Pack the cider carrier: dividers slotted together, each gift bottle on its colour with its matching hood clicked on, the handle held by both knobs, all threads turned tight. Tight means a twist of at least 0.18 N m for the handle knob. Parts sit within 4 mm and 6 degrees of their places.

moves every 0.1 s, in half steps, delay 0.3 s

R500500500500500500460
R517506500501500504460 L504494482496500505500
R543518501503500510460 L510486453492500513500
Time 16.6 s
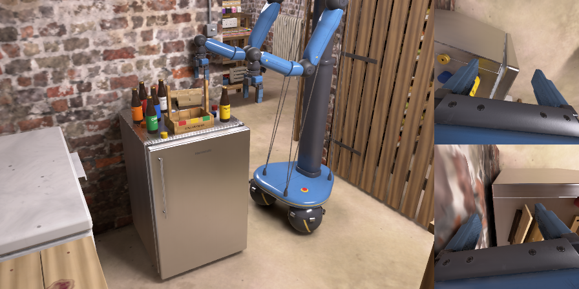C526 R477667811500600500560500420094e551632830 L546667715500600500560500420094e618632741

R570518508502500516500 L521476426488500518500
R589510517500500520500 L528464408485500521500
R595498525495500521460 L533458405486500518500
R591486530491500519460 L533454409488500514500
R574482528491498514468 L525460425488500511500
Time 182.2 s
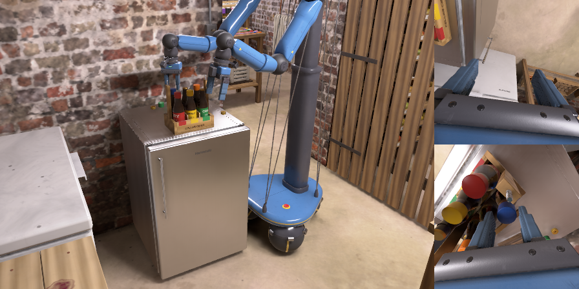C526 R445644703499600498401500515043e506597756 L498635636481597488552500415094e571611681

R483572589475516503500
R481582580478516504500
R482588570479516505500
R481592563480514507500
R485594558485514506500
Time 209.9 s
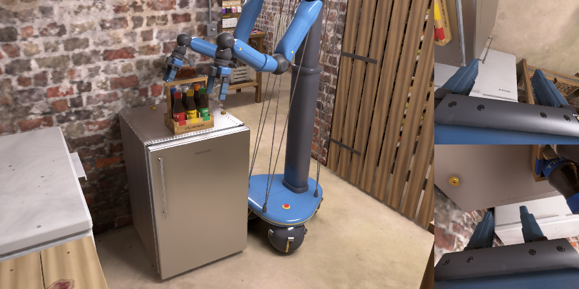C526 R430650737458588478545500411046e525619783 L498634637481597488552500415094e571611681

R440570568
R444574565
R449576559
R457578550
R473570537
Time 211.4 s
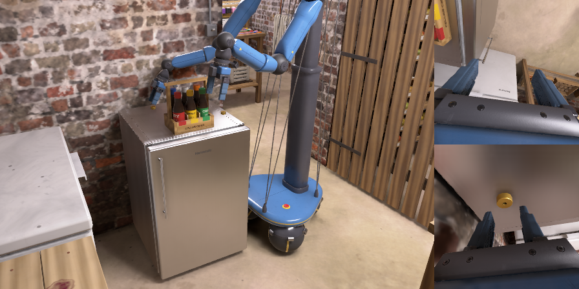C526 R407688765458588479545500411046e506610790 L498634637481597488552500415094e571611681

R501516502500500500500
R500508500
hold
hold
R500500500500500500460
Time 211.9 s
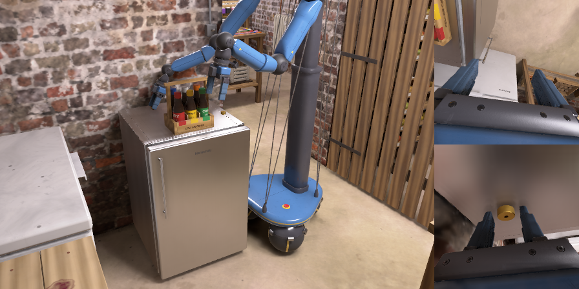C526 R406694765457588478545500411046e502607790 L498634637481597488552500415094e571611681

R500500500500500500460
R500498500500500500460
R501498502500500500460
R503500500500500500470
hold
R500496500
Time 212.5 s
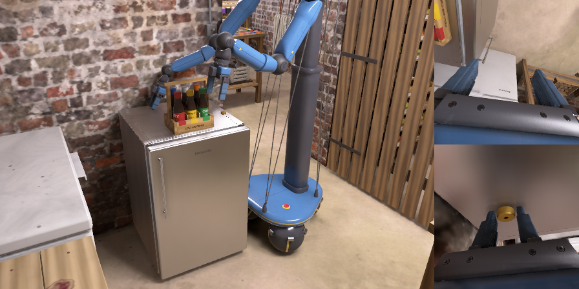C526 R406694765457588478545500411029e502607790 L498634637481597488552500415094e571611681

R500484500
R502466499
R503448490
R506434478
R514422461
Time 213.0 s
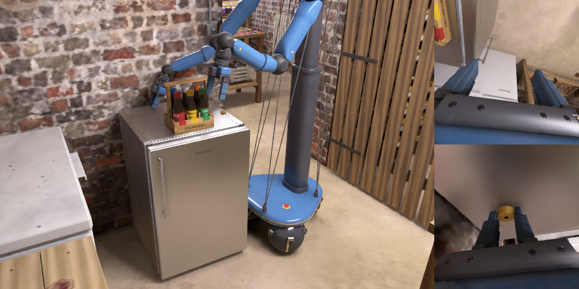C526 R406692765457588478545500411029e505609790 L498635637481597488552500415094e571611681

R522416445
R527416431
R529420427
R532426425
R534428424499498498500
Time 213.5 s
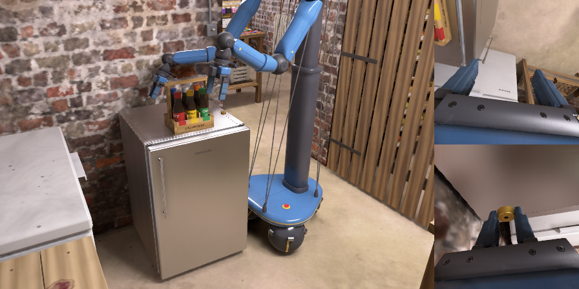C526 R410672755457588478545500411029e513614787 L498634637481597488552500415094e571611681

R534428421
R534430421
R537432421500500500500
R537434421
R537434419
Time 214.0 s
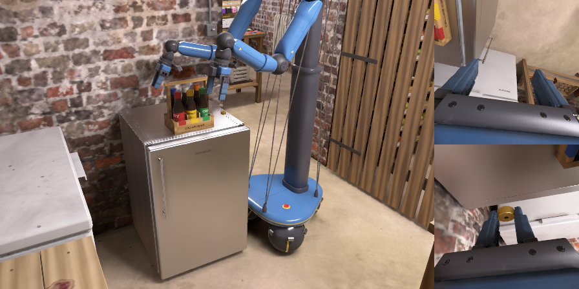C526 R418653736457588478546500411029e515614781 L498634637481597488552500415094e571611681

R539434420
R540438419
R542442418500500500500
R542450418
R541466421
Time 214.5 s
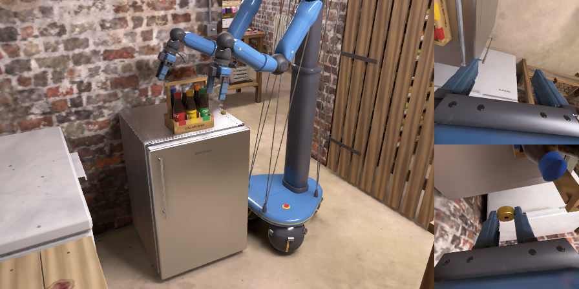C526 R429633711457588478546500411029e515609767 L498635637481597488552500415094e571611681

R533494439
R520516463
R508516484
R503504498
hold
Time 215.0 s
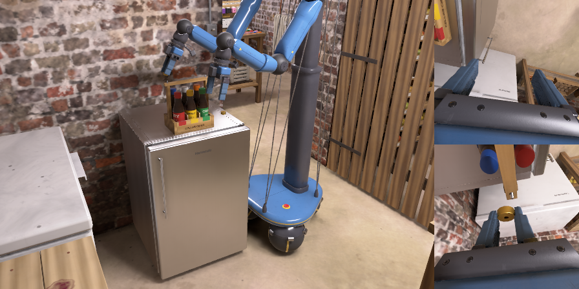C526 R439624692457588479545500411029e516604757 L498635637481597488552500415094e571611681

hold
R500500500
R500504500
R497508500
R497510500
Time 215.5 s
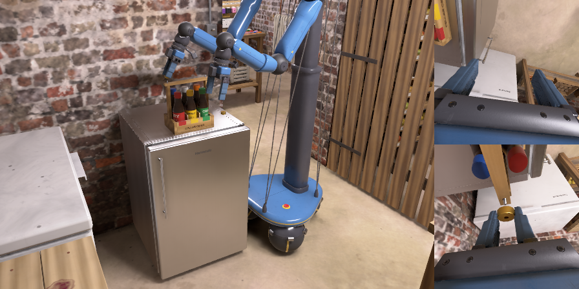C526 R440626690457588478546500411029e517604756 L498634637481597488552500414094e571611681

R498510501
R500510503
R501510502
R502510499
R502514499
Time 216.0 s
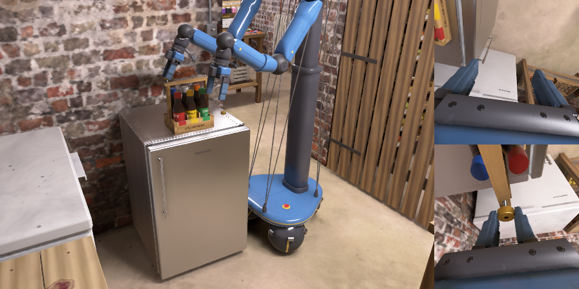C526 R440629690457588478546500411029e517605757 L498635637481597488552500415094e571611681

R500500500500500500500
hold
hold
hold
hold
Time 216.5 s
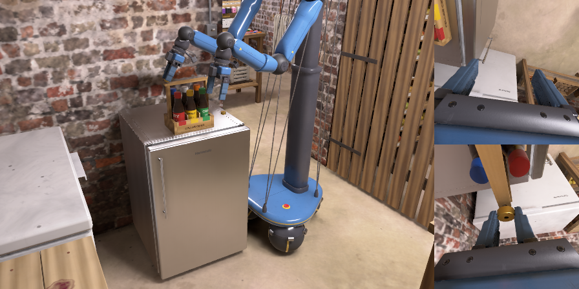C526 R439630690457587478546500411029e517605757 L498635637481597488552500415094e571611681

hold
R501492502
R501484502
R500486500
hold
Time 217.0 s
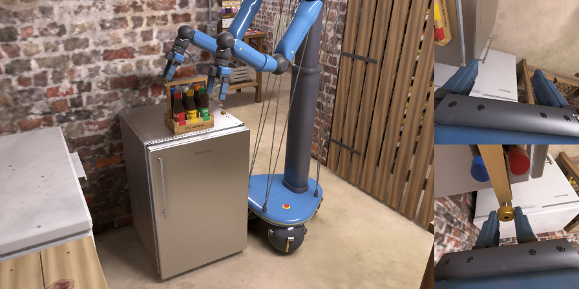C526 R439629690457587478546500411029e517605757 L498634637481597488552500415094e571611681

hold
hold
R500504500
R500508497
R500510497
R500510500
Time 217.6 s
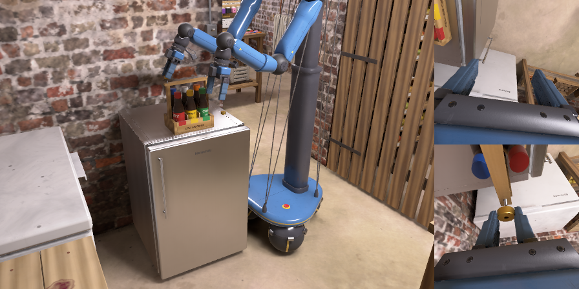C526 R439627690457587478546500411029e517605757 L498634637481597488552500415094e571611681

R501510502
R501510502
R501510502
hold
R500498500
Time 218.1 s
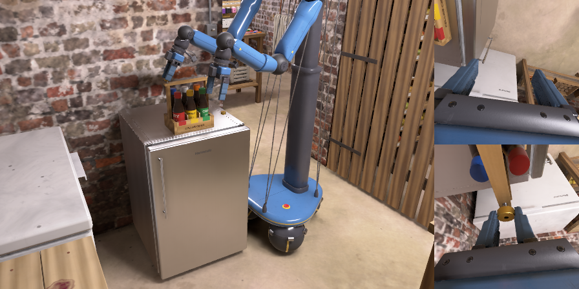C526 R439630690457587478546500411029e517605757 L498635637481597488552500415094e571611681

hold
hold
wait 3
R501498502500502500510 L517504510498500501500
R501496502 L535510521498500504500
R501474502 L545514529498500504500
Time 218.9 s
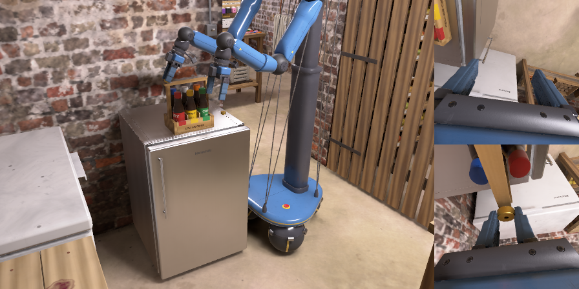C526 R439631690457587478546500411029e517605757 L498634637481597488552500415094e571611681

R504450505502498499517 L548512529498500504500
R524438522505490496500 L543510526498500504500
R545454542511482495500 L531508519497500502500
R562488562514472492500 L515504511498500501500
R571524577516462491500
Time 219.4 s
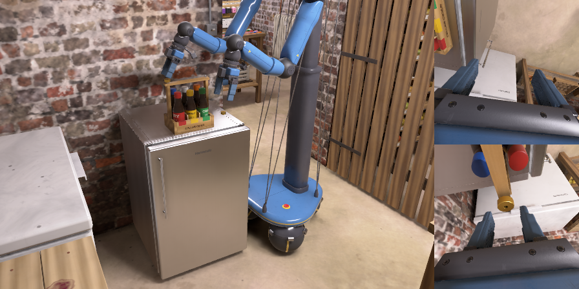C526 R441623692458588478548501412046e516604757 L509638643477596486552500415094e583619688

R574542585517456493500
R572546586517452493500
R574550585517446493500
R576554581516442495500
R579562569516440495500
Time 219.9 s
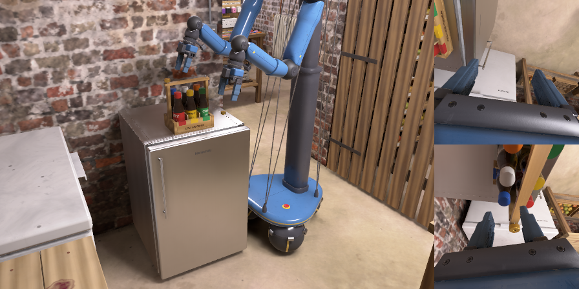C526 R458626710470593478573508432046e524613767 L511638644476596486552500415094e585620690

R579568559516440495500
R580574549518438497500
R578578543518438497500
R576580537518438497500
R573584533518440497500
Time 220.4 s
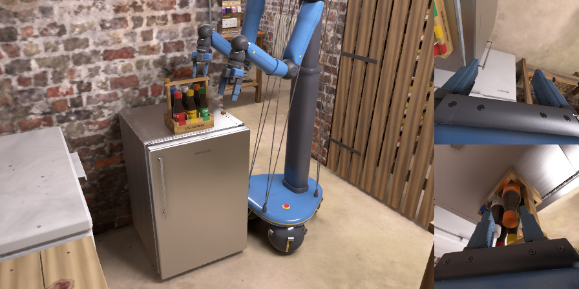C526 R482645730487597482599511490046e543624787 L511638645476596486552500415094e585620690

R571588530518440497500
R567592528516442495500
R558594522514450495500
R547592518512460496500
R531576512509474499500
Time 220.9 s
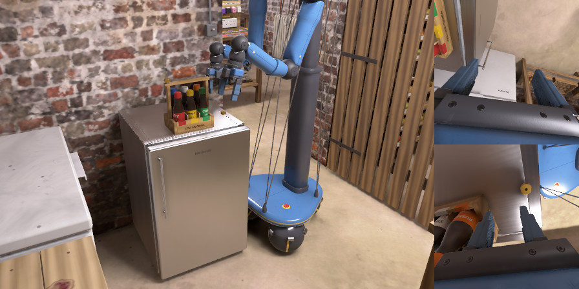C526 R502669739498600494588505547046e557626799 L511638644476596486552500415094e585620690

R515556507504486499500
R507528503500494500500
hold
hold
hold
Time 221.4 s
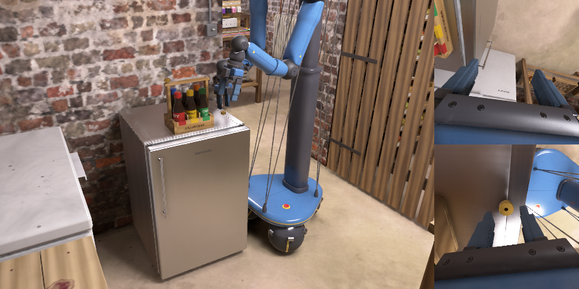C526 R510687742500600501575499566046e560626803 L511638644476596486552500415094e585620690

R497516500
R494532499
R497532500
R500528500
R500520500
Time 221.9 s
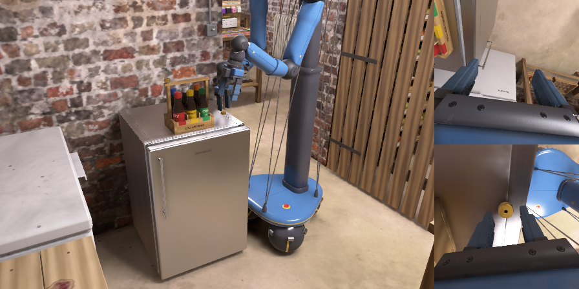C526 R509691742500600500575500566046e560626802 L511638644476596486552500415094e585620690

R500510500
hold
R500500500
R500500500499500498460
R500500500499500498460
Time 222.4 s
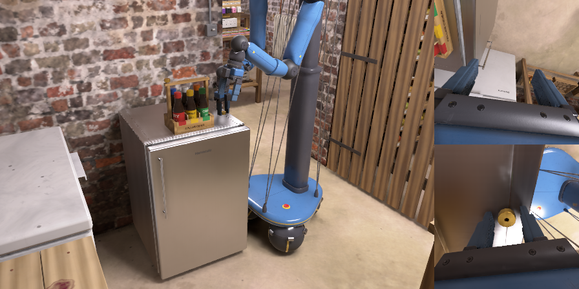C526 R509696742500600500575500566046e560626802 L511638644476596486552500415094e585620690

R500500500500500500460
hold
R500498500500500500469
hold
R500496500
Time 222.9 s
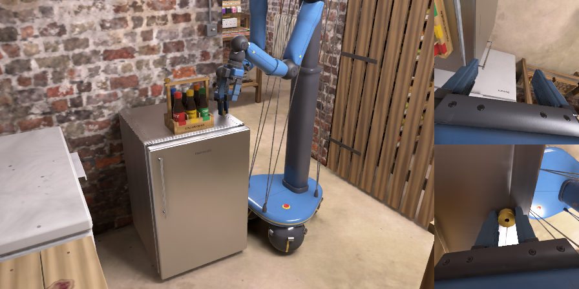C526 R509696741501600500575500566029e560626802 L511638644476596486552500415094e585620690

R500482500
R498464497498500501500
R482454478490500510500
R465452459480500517500
R459460450475500520500
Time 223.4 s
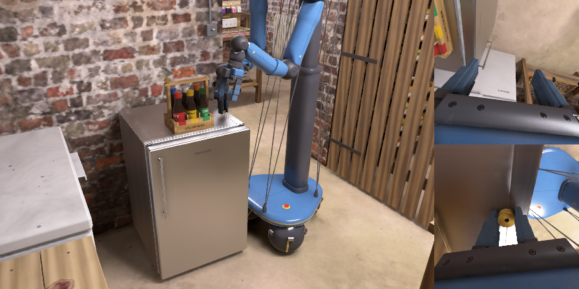C526 R509693741500600500575500566029e560626802 L511638644476596486552500415094e585620690

R463474455477500519500
R478488474487500512500
R494496492
R500498500498500501500
hold
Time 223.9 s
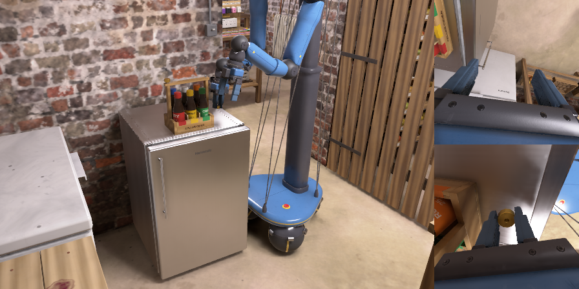C526 R500683731485597482573523564029e560626802 L511638644476596486552500415094e585620690

hold
B500502498
B499505494
R502500499 L502500499 B498509490
B498513486
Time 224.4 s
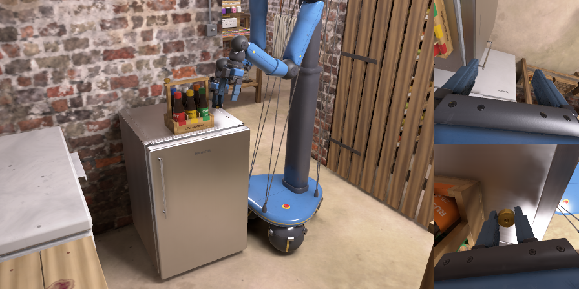C526 R500683731484597481573524564029e561626803 L511638645476596486552500414094e585620690

B498517482
B497521477
B496524474
B496527470
B496531467
